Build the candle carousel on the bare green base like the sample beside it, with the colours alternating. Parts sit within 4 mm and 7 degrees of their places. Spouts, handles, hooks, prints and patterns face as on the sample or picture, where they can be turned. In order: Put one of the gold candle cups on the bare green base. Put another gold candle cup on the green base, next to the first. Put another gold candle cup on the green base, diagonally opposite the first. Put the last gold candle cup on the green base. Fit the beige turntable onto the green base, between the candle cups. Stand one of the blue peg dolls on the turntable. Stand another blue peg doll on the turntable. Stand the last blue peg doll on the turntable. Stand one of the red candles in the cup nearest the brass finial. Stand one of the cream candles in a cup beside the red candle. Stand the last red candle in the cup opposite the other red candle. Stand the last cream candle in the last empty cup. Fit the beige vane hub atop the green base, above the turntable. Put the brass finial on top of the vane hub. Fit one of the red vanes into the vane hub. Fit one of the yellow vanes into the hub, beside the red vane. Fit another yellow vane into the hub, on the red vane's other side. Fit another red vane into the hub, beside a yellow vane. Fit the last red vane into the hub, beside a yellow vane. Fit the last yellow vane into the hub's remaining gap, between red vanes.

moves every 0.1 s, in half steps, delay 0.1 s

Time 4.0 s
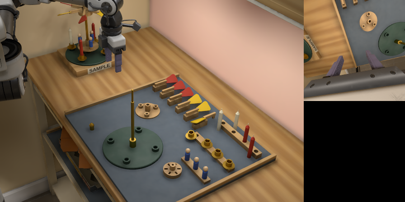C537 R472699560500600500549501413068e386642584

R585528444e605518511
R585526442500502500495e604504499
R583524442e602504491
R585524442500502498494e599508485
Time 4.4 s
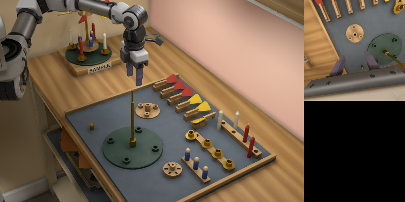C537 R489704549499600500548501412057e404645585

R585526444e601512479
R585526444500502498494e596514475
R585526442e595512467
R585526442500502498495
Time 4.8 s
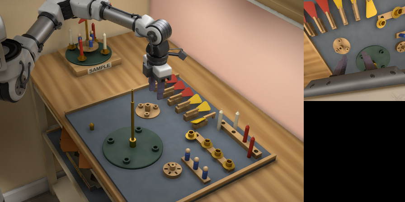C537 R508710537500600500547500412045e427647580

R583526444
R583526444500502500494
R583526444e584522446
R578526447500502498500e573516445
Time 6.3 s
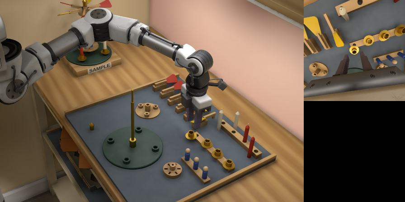C537 R537723518500600500545500411034e459657562

R498536500505502493500
R498546500505500491500e498510504
R500546500505500491500
R498540502
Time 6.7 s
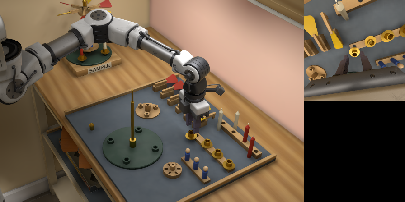C537 R536730518504600503545501411034e458659563

R500528500
R500514500
hold
hold
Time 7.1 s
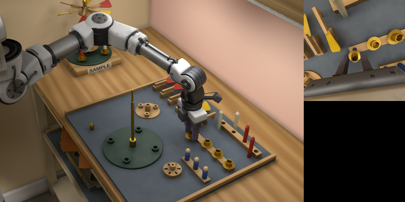C537 R536736518506600504545501411034e458662564

R500500500500500500466
hold
hold
hold
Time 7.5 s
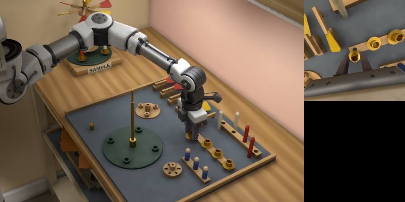C537 R536736518506600504545501411025e458662564

hold
hold
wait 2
R500484500
R496468502
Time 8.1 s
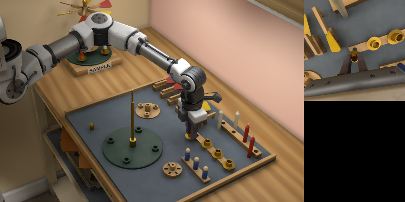C537 R536736518506600504545501411019e458662564

R483456516e479472514
R466454529498498502500e464468525
R446468545496496504500e445478541
R429488555496494504500e432486548
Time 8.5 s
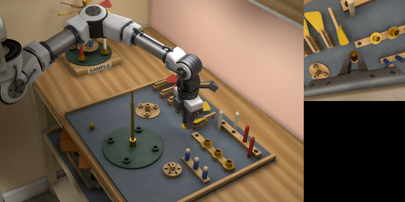C537 R531726522506600504546501411019e454656567

R416496550498494504500
R409496532498494504500
R406496506497492506500
R404496487497494506500e440484525
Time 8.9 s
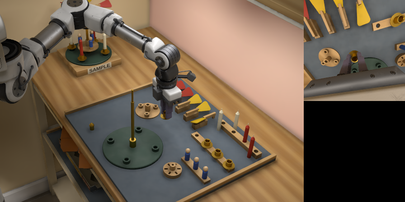C537 R509725531503600502551500414019e434654579

R409496472496494504500e449478517
R419500467496494504500
R446514477
R473526488
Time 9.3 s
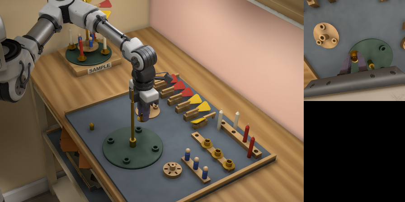C537 R494725525500600500553500415019e426651582

R491522495
R498510498
R500504500
hold
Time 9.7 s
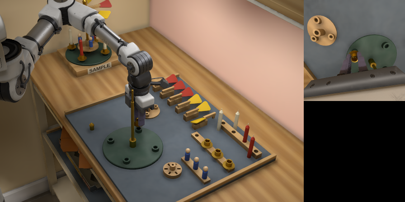C537 R491729524500600499553500416019e425653582

hold
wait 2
R500502500
R500506498500498502500
R500508498
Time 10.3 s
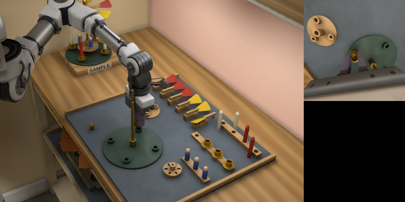C537 R492729524500600499554500416019e425653582

R500508498
R500510498
R500510500
R502510500
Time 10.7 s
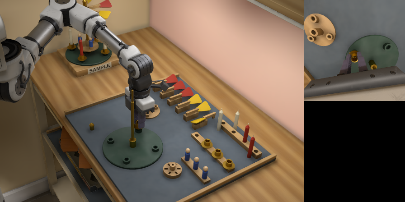C537 R491731524499600499554500416019e426654582

R502508500
R500508500
R500510500
R500508500
